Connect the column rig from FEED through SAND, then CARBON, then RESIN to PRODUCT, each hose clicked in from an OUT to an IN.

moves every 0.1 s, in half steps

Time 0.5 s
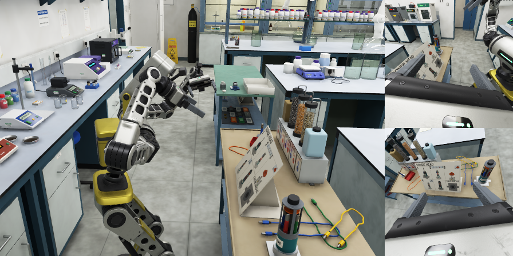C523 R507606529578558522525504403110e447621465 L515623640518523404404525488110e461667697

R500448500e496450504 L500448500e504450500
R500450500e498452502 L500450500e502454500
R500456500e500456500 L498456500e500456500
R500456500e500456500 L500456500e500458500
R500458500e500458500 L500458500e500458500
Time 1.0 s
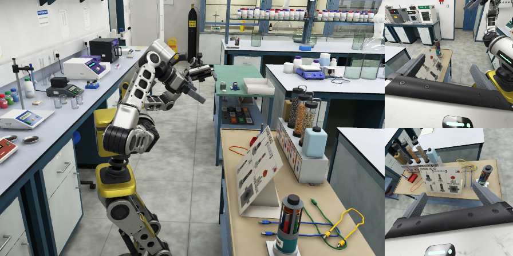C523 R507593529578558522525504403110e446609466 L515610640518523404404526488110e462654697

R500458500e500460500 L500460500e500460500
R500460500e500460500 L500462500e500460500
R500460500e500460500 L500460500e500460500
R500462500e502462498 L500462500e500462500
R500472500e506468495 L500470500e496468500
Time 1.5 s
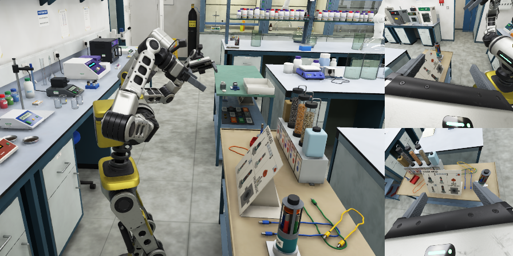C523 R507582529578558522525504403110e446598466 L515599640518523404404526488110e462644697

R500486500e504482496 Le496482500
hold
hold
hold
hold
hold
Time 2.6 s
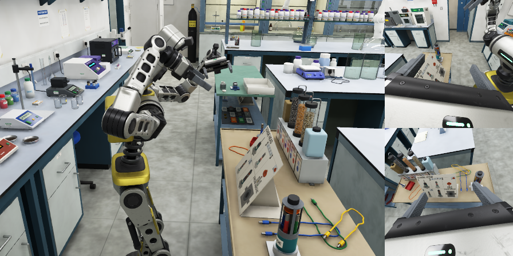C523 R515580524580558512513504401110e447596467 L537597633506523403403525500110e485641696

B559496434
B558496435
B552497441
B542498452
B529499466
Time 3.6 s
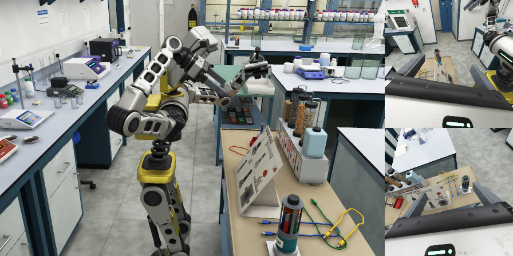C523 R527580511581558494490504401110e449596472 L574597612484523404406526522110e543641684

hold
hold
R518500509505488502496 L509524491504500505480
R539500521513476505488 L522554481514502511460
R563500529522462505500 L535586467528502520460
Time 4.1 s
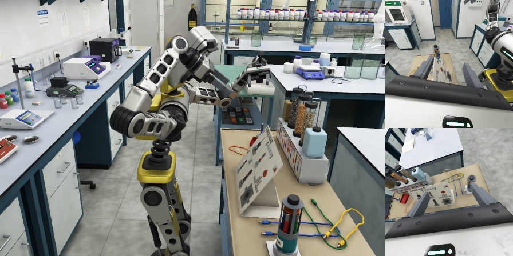C523 R531580513580560503498508400098e452596470 L576602610482527405405521524070e543642683

R577498534530454503489 L541606462537500526500
R586500536537450498500 L548616461545496533500
R594502532541452493486 L553618463548494539500
R598506528547456486500 L553618463546492540500
R602510521550462480483 L552616461544492541500
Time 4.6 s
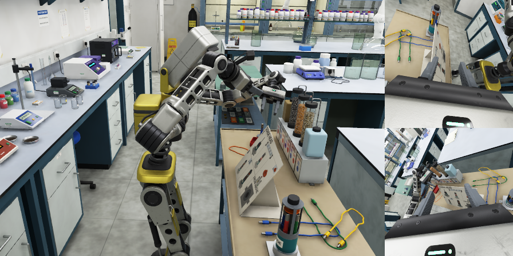C523 R557581522568543560543542421059e472604462 L590636599470556423405476520050e550640672

R603516514552472475500 L548610461540492536500
R601520506554484469478 L541598465535492530500
R589522501550496466500 L527572473528492520500
R578524500546506466500 L513546480520494513500
R571524494541520469500 L504524489512496507500
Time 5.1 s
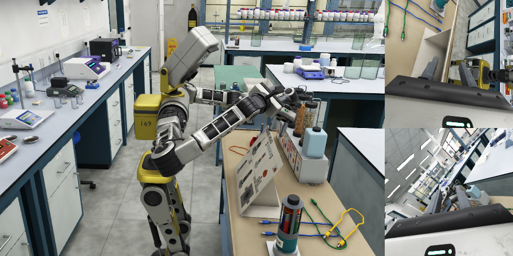C523 R581587523568492573563557447034e483621459 L598656591460567437412452505050e555636655

R570528484539536474500e513546500 L502510495
R558528478534540483500
R543528474524540495497
R532524471516538501500
R530530461512540507500
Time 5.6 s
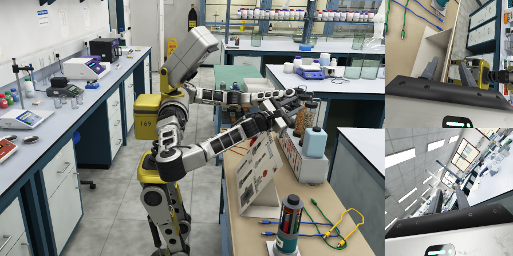C523 R594594516587471540548565441031e485626459 L598656591460567438412452504050e555636653

R531548440510546520500
R530570425507552532500
R519580417503552538500
R507586414501550542500
R494586411499548547500
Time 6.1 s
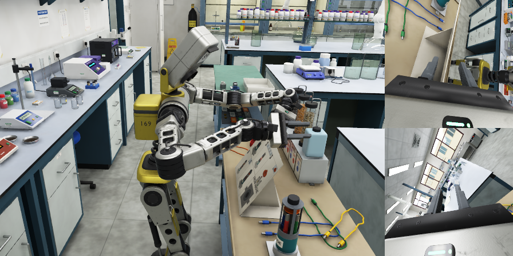C523 R599614495600501495496574433031e485624459 L598656591460567438412452504050e555636653

R481588411500544549500
R468586411499542552500
R454584411499540552500
R443578416501538553500
R432574420502538555500
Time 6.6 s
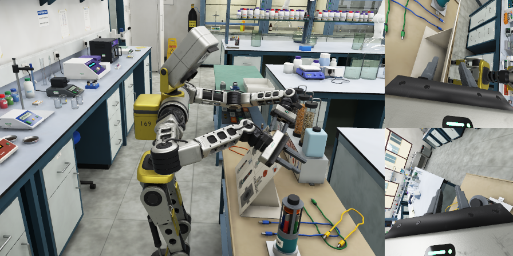C523 R590634474583542463445560443031e482620459 L598656591460567438412452504050e555636653

R421566425505536555500
R411558432505536555500
R401548439508534556500
R397538448511532555500
R400526460511530550500
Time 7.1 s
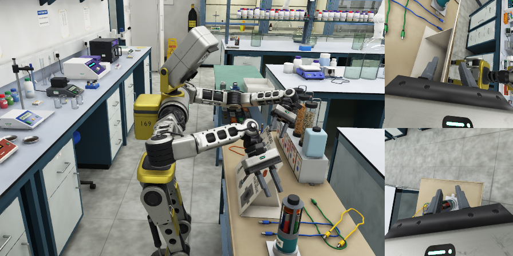C523 R565649457537577448408524469031e478614460 L598657591460567438412452504050e555636653

R410516471512526543500
R431508482510520533500
R453502490506512522500
R478502495505506511500
R495500498
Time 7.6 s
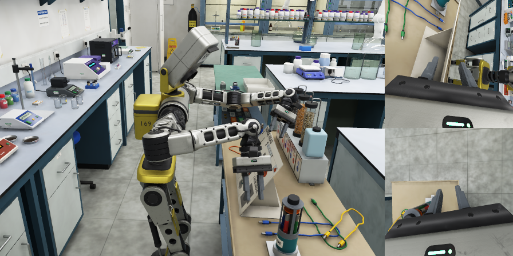C523 R549651453508587451401500484031e476611460 L598656591460567438412452504050e555636653

hold
hold
L489518487498504501500
L481536474
L477540467500504500500
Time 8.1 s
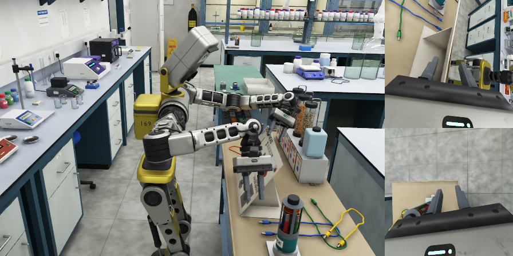C523 R549651453507587451401500485031e476611460 L595661588459567438413452506050e555639653

L479534470
L482526477
L488520484500500500460
L495510489500500500460
L498504496500500500470
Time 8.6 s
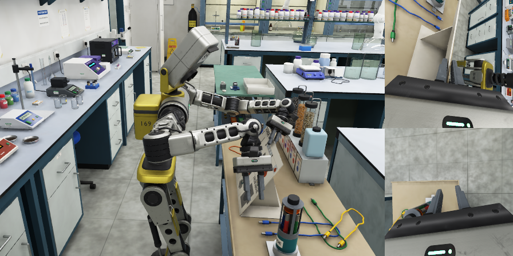C523 R549651453508587451401500485031e476611460 L592667582458567439413452507010e554644652

L500500500
hold
hold
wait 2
L498476501
L495448504
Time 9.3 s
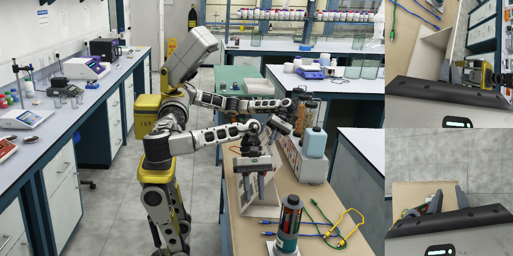C523 R549651453508587451401500484031e476611460 L592665583458567439413451506003e554643652

L486418512
L473406522e501470533
L460406537498498501500e494468561
L452418552498496501500e486462585
L449434569498494501500e476466596
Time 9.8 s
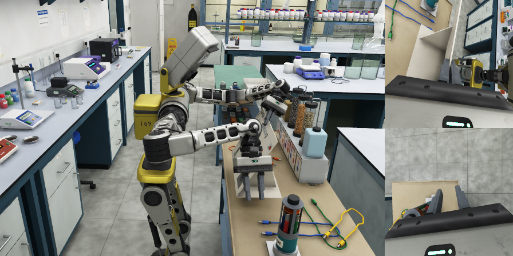C523 R549651453508587451401500485031e476611460 L584643590460567438412453505003e553635665

L451448582498492501500e465468602
L455464591499490503500e454480601
L462476599499488503500
L469486604501488502500
L478492609500490500500
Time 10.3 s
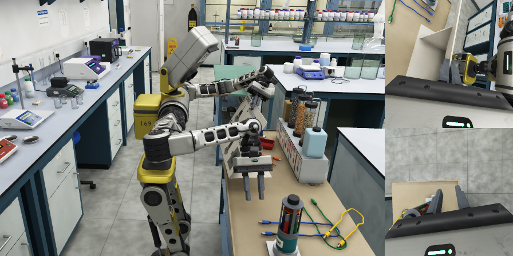C523 R549651453508587451401500484031e476611460 L573634612466567434412452497003e541631691

L487496609498490501500
L494502610499490503500
L500504605499490503500
L507506597500492500500
L509506573500494500500
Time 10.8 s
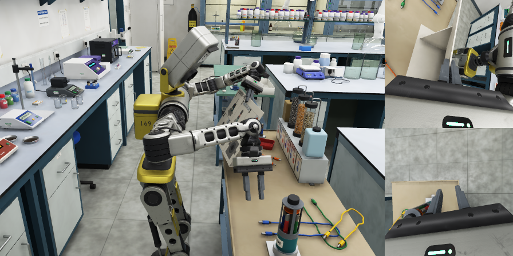C523 R549651453508587451401500484031e476611460 L571635643472567431413452489003e527631704

L509504549
L507502523499498503500
L504500507
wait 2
L500498500
hold
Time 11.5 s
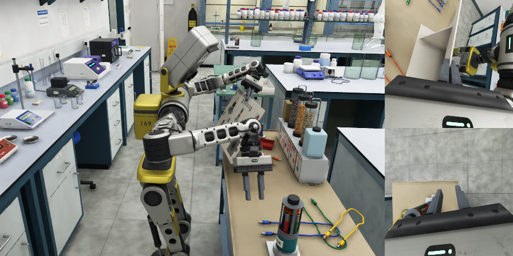C523 R549651453508587451401500485031e476611460 L573635650473567431413452487003e525631705

B499500504
B499500510
B500500517
B501500523
R503500501 B500500530
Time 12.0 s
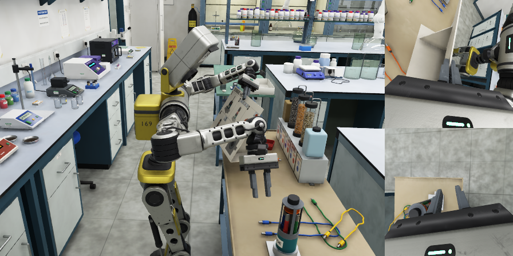C523 R557651457510587451402500479031e482611461 L569635656477567429414452482003e520631708

L498498501 B500500537
B500500544
B500500550
L501500502 B500500555
R500500500 B500500560
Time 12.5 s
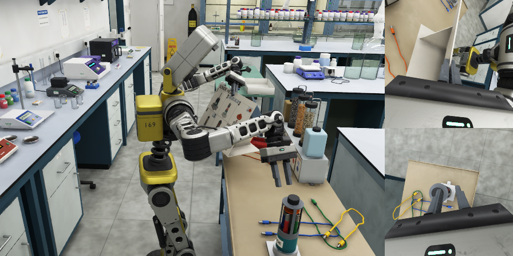C523 R579651476519587454408500462031e504612465 L555635673490567426419452467003e499631715

B500500565
R500500502 B500500569
L498498500 B500500573
B500500576
B500500579
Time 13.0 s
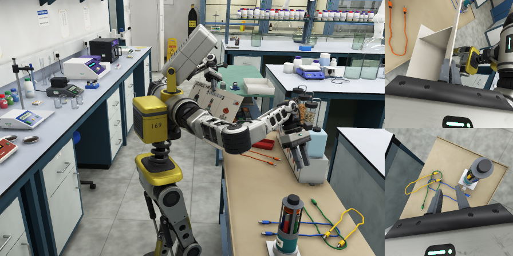C523 R604651506529587460419500441031e536612478 L533635691508567426429452448003e465631718

B500500582
B500500584
B500500585
B500500585
B500500585
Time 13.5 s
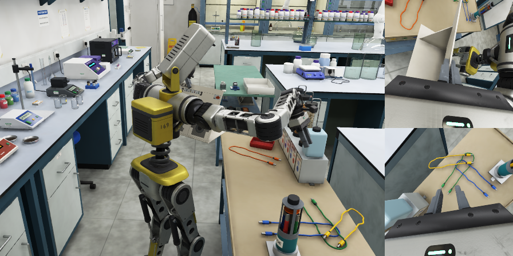C523 R623651552540587471442500419031e567612505 L498635706531567432449452429003e425631711

B500500584
B500500583
B500500581
B500500579
B500500577
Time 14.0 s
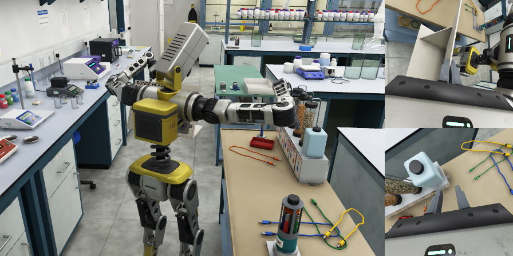C523 R627651600547587484469500405031e588612538 L461635709550567445473452417003e390631692

B500500573
B500500569
B500500564
B500500560
B500500555
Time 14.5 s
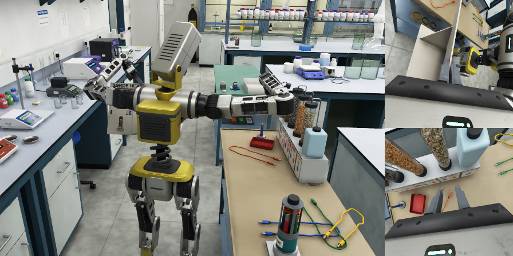C523 R618651643550587498496500400031e597612570 L429635703563567461496452412003e367631669

B500500549
R502500499 B500500542
B500500536
L503498501 B500500530
B500500524
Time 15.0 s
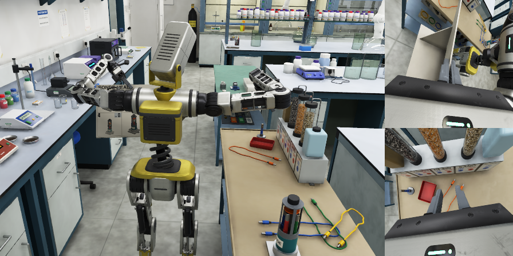C523 R609651663549587505511500401031e598612590 L413635696568567470509452413003e356631652

R502500499 B500500517
R503500496 B500500509
R501500497 B502500503
B512500500
L501500502 B526500500
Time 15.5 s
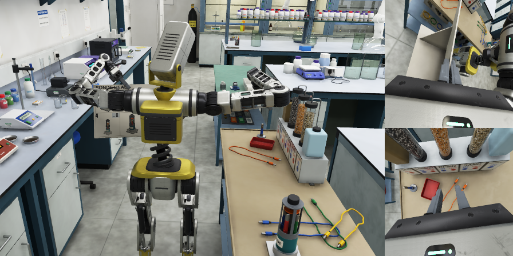C523 R608651669549587507513500401031e598611595 L411635697569567472511452413003e354631650

B541500500
B552500501
B558500501
B557500500
B552500500
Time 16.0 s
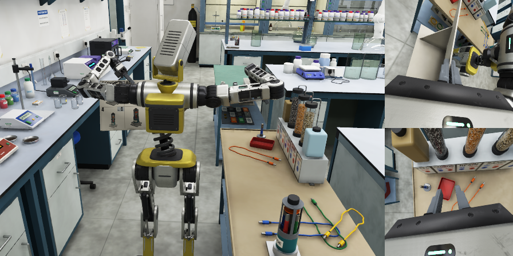C523 R609651695549587506513500401031e599611622 L412635724569567471511452413003e355631677

B543500500
B530500501
B515500500
hold
hold
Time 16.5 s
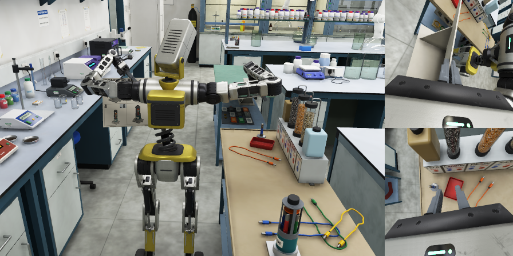C523 R609651709549587506513500401031e600611636 L413635737569567471511452413003e356631691

hold
hold
hold
hold
hold
E488502
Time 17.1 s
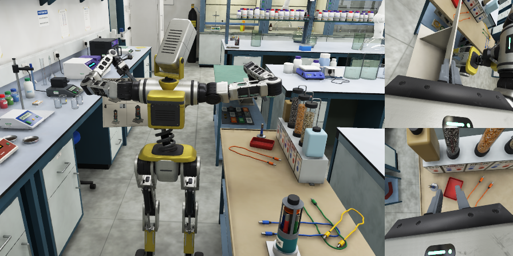C523 R609651709549587506513500401031e600611636 L412635737569567472511452413003e356631691

E462505
E432508
E415510
E420509
E446506
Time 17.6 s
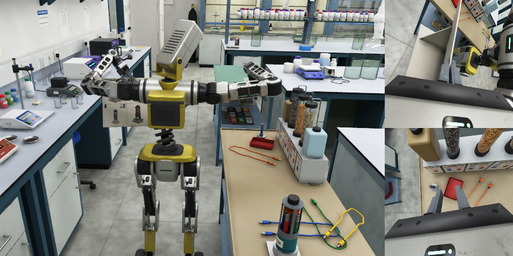C523 R609651709549587506513500401031e600611636 L413635737569567472511452413003e356631691

hold
hold
hold
hold
hold
hold
